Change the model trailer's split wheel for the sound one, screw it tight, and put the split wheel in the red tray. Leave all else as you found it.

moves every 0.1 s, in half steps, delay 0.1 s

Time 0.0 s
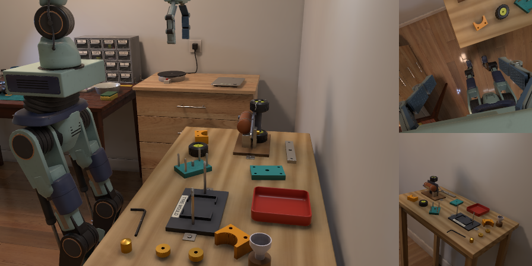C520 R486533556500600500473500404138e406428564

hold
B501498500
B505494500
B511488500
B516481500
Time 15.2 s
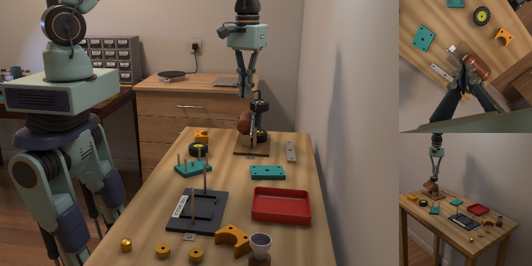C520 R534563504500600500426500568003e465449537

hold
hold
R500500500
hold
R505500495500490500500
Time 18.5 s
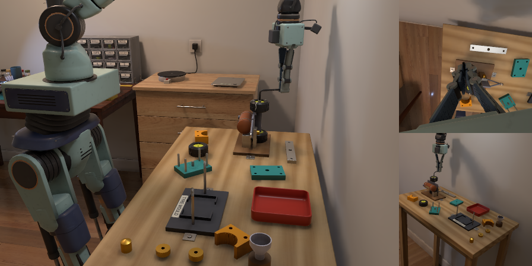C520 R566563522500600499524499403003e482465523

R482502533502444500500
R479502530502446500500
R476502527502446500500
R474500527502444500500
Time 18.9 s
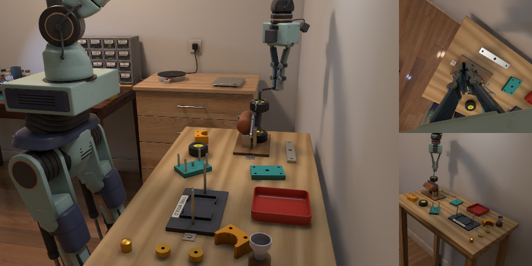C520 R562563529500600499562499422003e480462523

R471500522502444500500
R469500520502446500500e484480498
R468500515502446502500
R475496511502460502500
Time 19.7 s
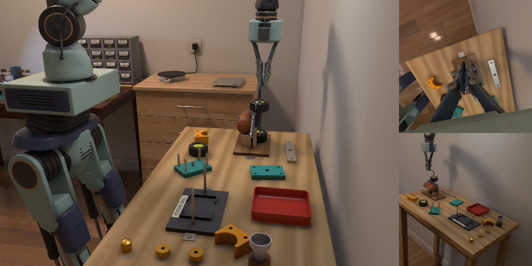C520 R553561536500600500596500472003e474455522

hold
hold
R499496496500502500500
R493482486500512500500
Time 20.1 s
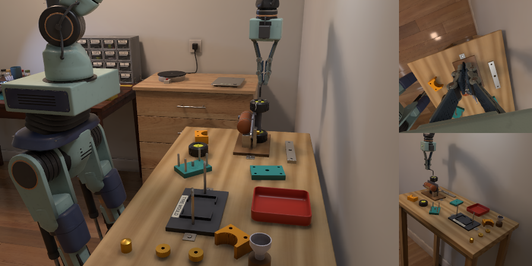C520 R553560538500600500596500472003e475455523

R482470469500524500500
R465472443500534500500
R452484422500540500500
R444492410500542500500
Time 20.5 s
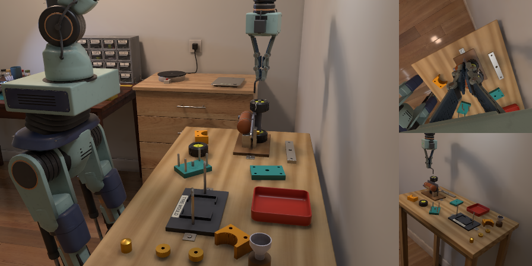C520 R549556531500600500590500457003e470450521

R441498405500542502500
R443500407500542502500
R445500408498540502500
R445500408498538502500
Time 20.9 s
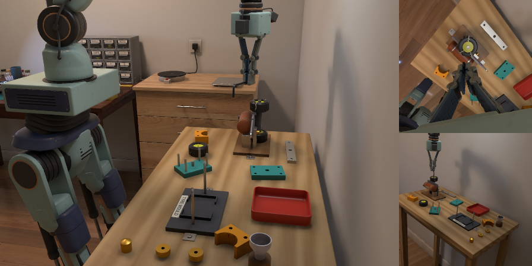C520 R537555511501600501571500430003e460442514

R443500407500540502500
R445500408500540502500
R443500407500540502500
R443500407500540500500
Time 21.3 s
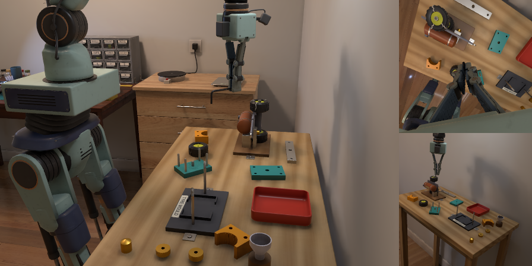C520 R524555491500600500547500412003e452438509

R443500405498542500500
R443500407498540502500
R444500410500538502500
R443500405500540502500
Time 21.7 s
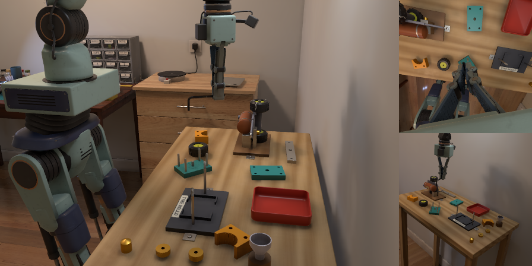C520 R511555470501600500518500402003e447435504

R443500405500542500500e496500481
R444500410500540500500
R445500408498540502500
R443500405498540502500
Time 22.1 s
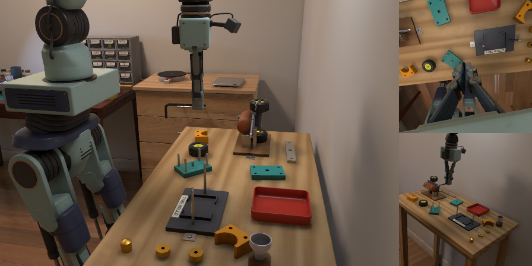C520 R498555450501600501487501401003e445435499

R443500405500540502500
R443500407500540500500
R443502407498540500500
R444504410498542500500
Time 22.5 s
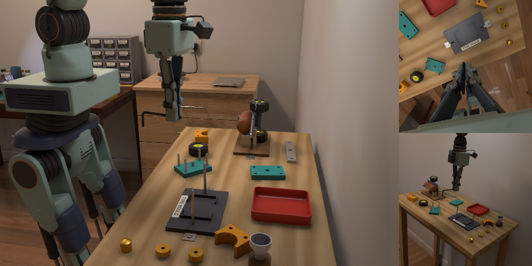C520 R486555429500600501457501410003e446437491

R446512410500544502500
R451534417500548502500
R461562434498550502500
R475586458492550507500
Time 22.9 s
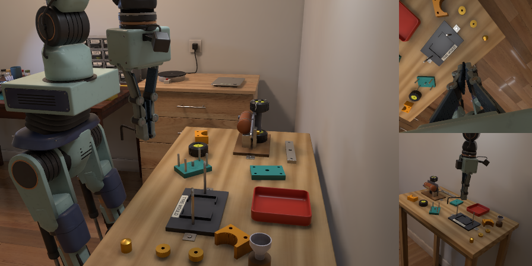C520 R474558410500600501429501429003e449443481

R488602481489546514500
R497606495487542520500e583566496
R500606502487540520500e588578501
R500592502489532520500
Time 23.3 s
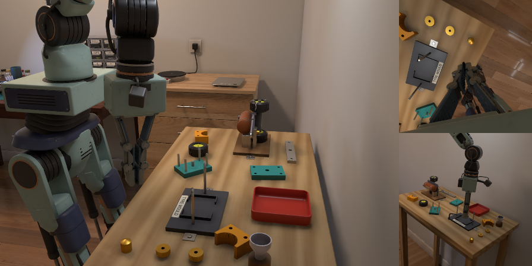C520 R470579404490599497410490459003e462455474

R500570502492524519500
R500552502495514511500
R500540502
R500534500
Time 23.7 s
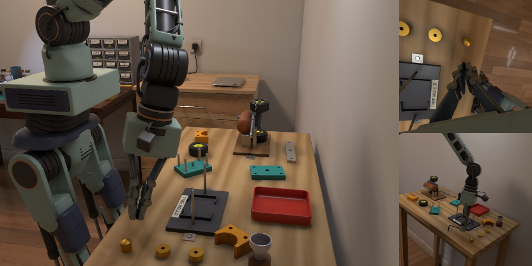C520 R470596405476597494406476478003e476471474

R500532500500500498514
R500524502
R502510502
hold
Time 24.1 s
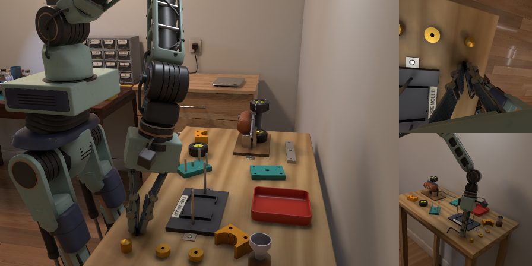C520 R469602404476597495405476478013e477474472

hold
R500498502
R500496502
R500496500
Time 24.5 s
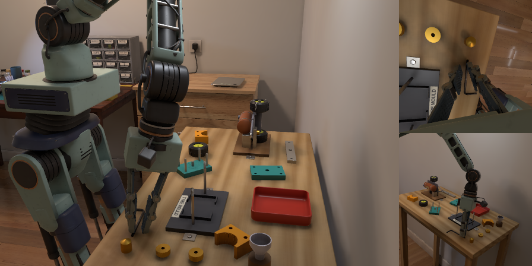C520 R470602405477597494405476478019e477474472

hold
hold
hold
R500468500502500490500
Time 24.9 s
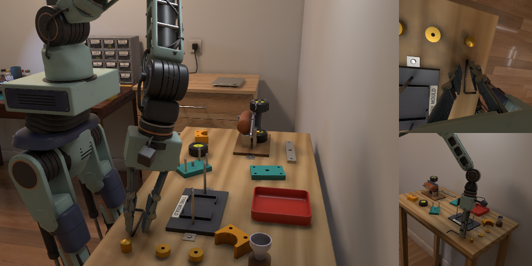C520 R470601405477597494405476478020e477474472

R502434500505498479494
R500406500508494473500
R502392500508492473500
R508390508506490481500
